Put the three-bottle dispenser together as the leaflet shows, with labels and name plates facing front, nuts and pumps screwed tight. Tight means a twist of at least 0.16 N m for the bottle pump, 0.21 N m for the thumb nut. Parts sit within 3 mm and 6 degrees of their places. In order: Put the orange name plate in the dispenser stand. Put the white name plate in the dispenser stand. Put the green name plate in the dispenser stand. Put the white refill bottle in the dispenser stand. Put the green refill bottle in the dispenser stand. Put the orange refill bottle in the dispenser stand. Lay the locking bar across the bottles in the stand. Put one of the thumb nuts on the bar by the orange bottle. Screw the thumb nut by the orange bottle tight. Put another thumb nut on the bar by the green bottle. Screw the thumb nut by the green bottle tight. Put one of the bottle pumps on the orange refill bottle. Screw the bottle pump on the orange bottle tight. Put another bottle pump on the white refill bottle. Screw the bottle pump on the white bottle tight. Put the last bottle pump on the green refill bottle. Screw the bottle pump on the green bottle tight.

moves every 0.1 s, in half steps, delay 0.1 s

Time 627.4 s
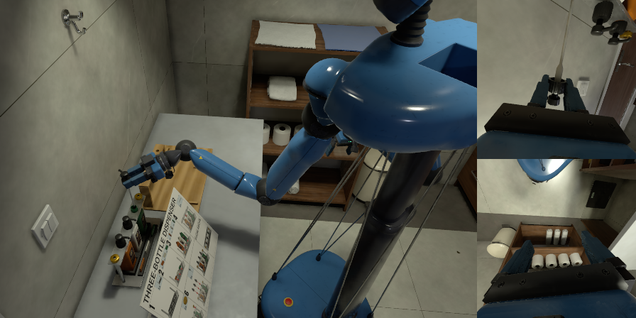C542 R617758548486597520403491477094e670711471 L407714456413525458544500410031e530721454

L500546500
L500558500
L500566500
L501570502
L501570502
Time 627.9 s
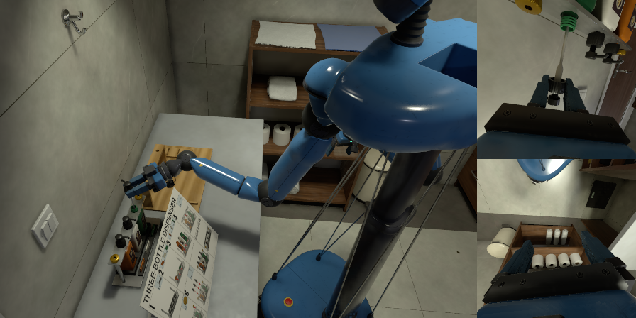C542 R617758548486597520403491477094e670711471 L407728456413525458544500410031e532721453

L500562500
L500552500
L500536500
L500522500
L502510499
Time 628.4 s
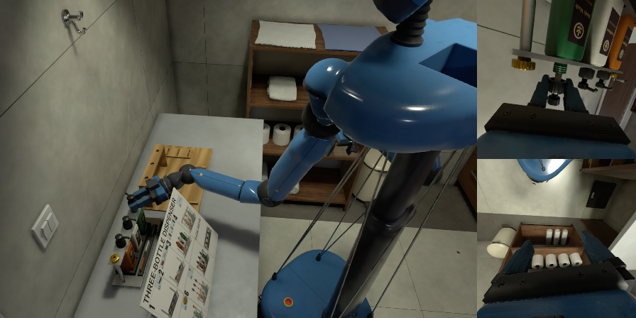C542 R617758548486597520403491477094e670711471 L407744456413525458544500410031e532721453

hold
hold
hold
hold
L498502501
L498506501
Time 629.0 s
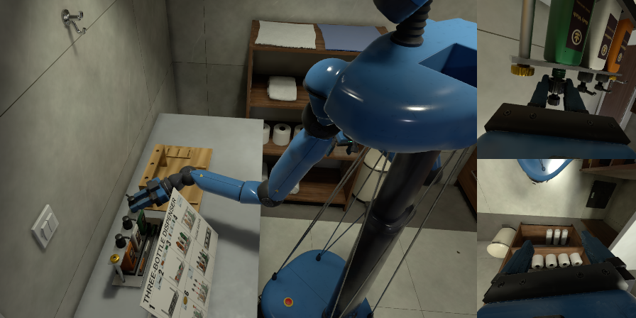C542 R617758548486597520403491477094e670711471 L407745456413525458544500410031e532721453

L500508500
L502508499
L502510499
L500510500
hold
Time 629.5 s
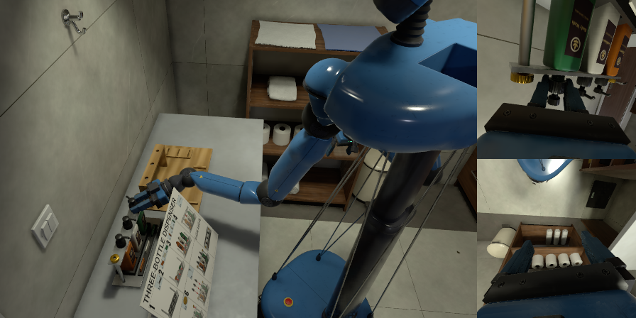C542 R617758548486597520403491477094e670711471 L407747456413525458544500410031e532721453

hold
hold
L500504500502500499513
hold
hold
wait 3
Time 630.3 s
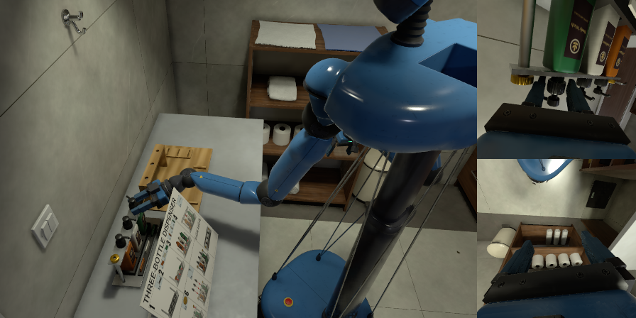C542 R617758548486597520403491477094e670711471 L407748456413525458544500410042e532721453

L501498502
L506490504
L512480507502500499500
L517476508520496495500
L516478506539490488500
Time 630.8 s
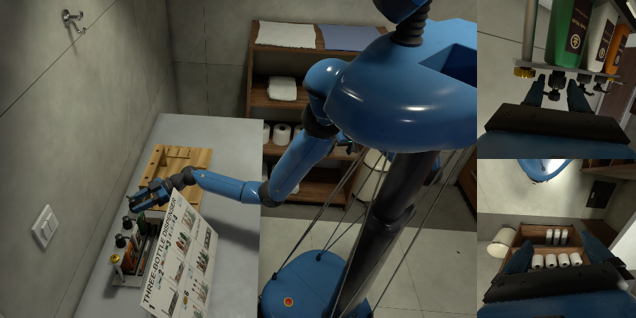C542 R617758548486597520403491477094e670711471 L409745457413527458544502410044e534722453

L512484503550484485500
L509486505558480482500
L504488505560476481500
L499490503559470479500
L497492499556466478500
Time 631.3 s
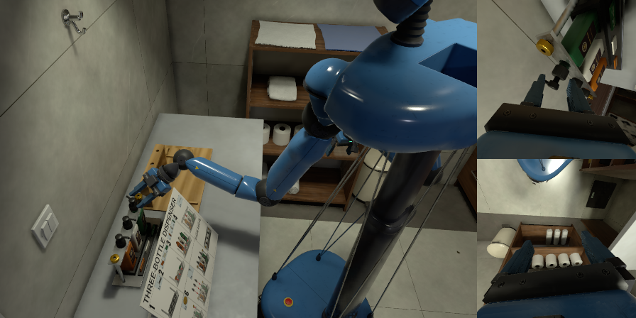C542 R617758548486597520403491477094e670711471 L411741458425556465560534427044e530721453

L497490499552464480500
L496492497550460479500
L494494496547456478500
L494494496544454475500
L494496496540452472500
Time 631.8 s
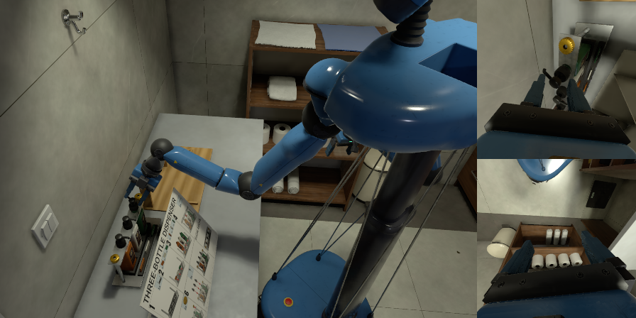C542 R617758548486597520403491477094e670711471 L410739458450583477586545476044e514713454

L493500494537450471500
L494504496532448470500
L496512497529448467500
L500520500527450468500
L503526501519460474500
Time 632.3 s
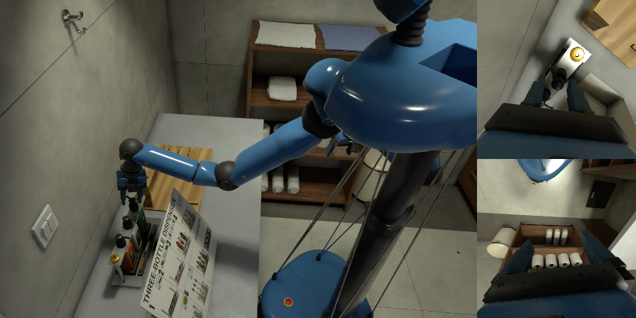C542 R617758548486597520403491477094e670711471 L409741457487599494591514538044e496700451

L503530501511472482500
L503528501505486491500
L502522499501498497475
L501512502
hold
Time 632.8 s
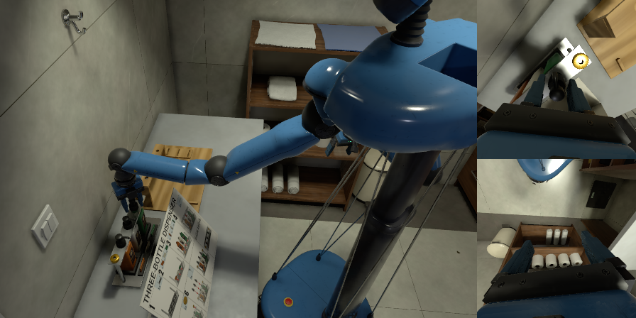C542 R617758548486597520403491477094e670711471 L409748457500600500584500554044e489693450

L500500500
hold
hold
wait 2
L500500500500536500500
L500500500500572500500
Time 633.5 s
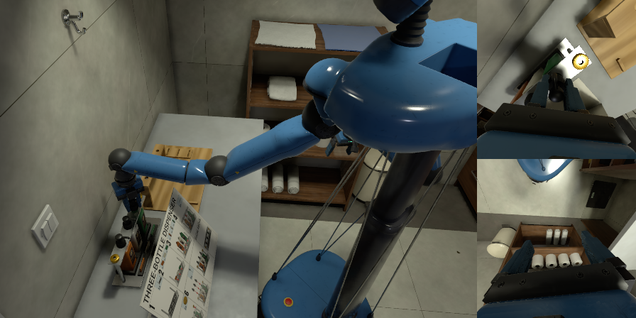C542 R617758548486597520403491477094e670711471 L409748457500600500584500554031e489693450

L500500500500584500500
L500500500500580500500
L500500500500550500500
hold
L500500500500502500500
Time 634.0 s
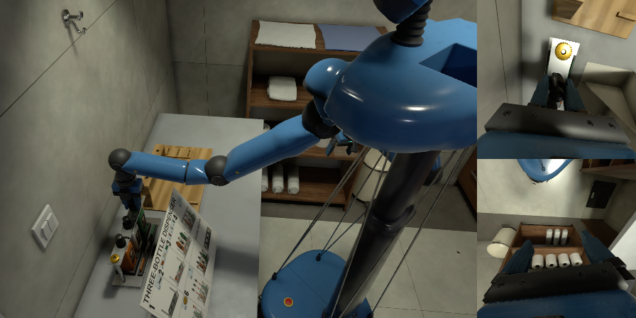C542 R617758548486597520403491477094e670711471 L409749457500600500600500492031e489692450

hold
L500500500500494500500
L500500500500462500500
L502500499500426500500
L502500499500410500500
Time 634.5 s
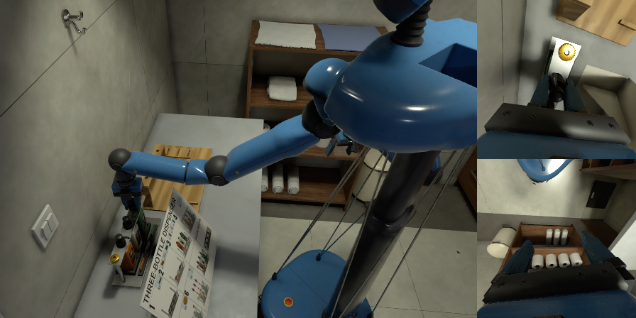C542 R617758548486597520403491477094e670711471 L409749457500600500599500511031e489692450

L500500500500408500500
L500500500500408500500
L500500500500414500500
L500496500500448500500
L500494500500482500500
